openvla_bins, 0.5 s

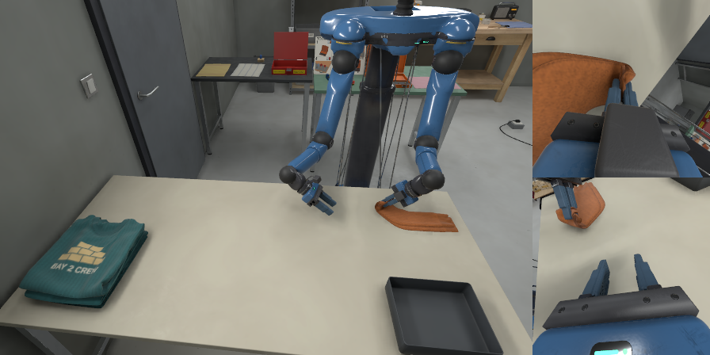R 267 124 1208, 79 61 5, -39 57 -72, 45. L 511 107 1250, -47 44 76, -44 -87 23, 9. Base. Camera 907, -3 -79 -62

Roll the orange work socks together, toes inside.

128 128 128 128 128 128 123 132 134 124 178 105 150 14 128 128 128
